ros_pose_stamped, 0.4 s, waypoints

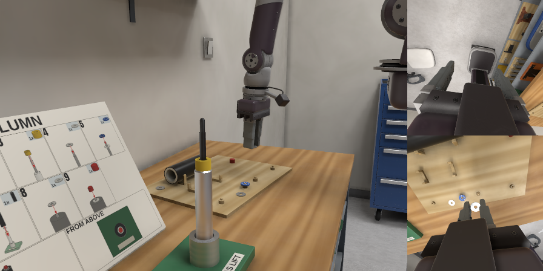R -13 -541 122, -2 -7 -100, -98 19 0, 23. L 382 157 232, 0 0 -100, 0 -100 0, 94. Base. Camera 879 -250 356, -88 -43 -22, -44 90 -2
right_pose: {position: {x: -0.0126, y: -0.5410, z: 0.1225}, orientation: {x: 0.636, y: -0.771, z: 0.020, w: 0.028}}
right_gripper: {position: 0.0230}
left_pose: {position: {x: 0.3816, y: 0.1567, z: 0.2316}, orientation: {x: -1.000, y: 0.000, z: 0.000, w: 0.002}}
left_gripper: {position: 0.0940}
base: {forward: 0.0000, left: 0.0000, turn_left: 0.000}

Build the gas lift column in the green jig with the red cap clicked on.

right_pose: {position: {x: 0.1299, y: -0.5242, z: 0.1830}, orientation: {x: 0.781, y: -0.624, z: 0.023, w: 0.020}}
right_gripper: {position: 0.0000}
left_pose: {position: {x: 0.3818, y: 0.1569, z: 0.2315}, orientation: {x: -1.000, y: 0.000, z: 0.001, w: 0.000}}
base: {forward: 0.0000, left: 0.0001, turn_left: 0.000}
